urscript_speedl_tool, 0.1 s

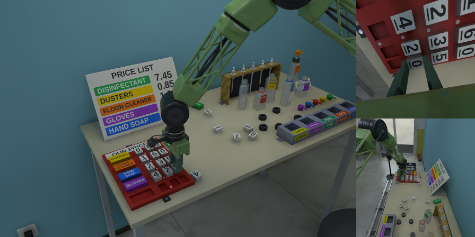R -20 697 798, 0 100 0, -49 1 87, 32. Base. Camera 1540, -1 52 85, 100 2 0

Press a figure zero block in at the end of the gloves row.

speedl(in_tool([-0.001, -0.005, 0.053, 0.00, 0.00, 0.00]), a=5)
rq_move(254)
set_base([0.000, 0.000, 0.00])
